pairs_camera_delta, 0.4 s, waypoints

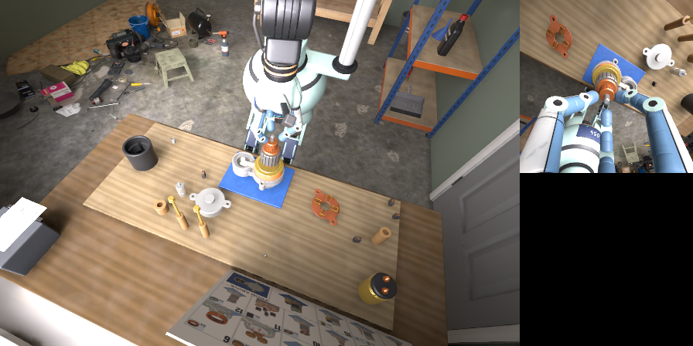R 30 -92 575, -4 59 80, -94 -30 18, 28, tips 0 -22 146, 19 12 147, -19 11 146. Base. Camera 1438, 4 -57 -82

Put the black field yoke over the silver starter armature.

position x=+0 y=-1 z=-2 rotation rx=+0.1 ry=+0.0 rz=+0.0 grip=+3 thumb thumb_x=+0 thumb_y=-2 thumb_z=+1 index index_x=+1 index_y=+0 index_z=+0 middle middle_x=-2 middle_y=+1 middle_z=+0
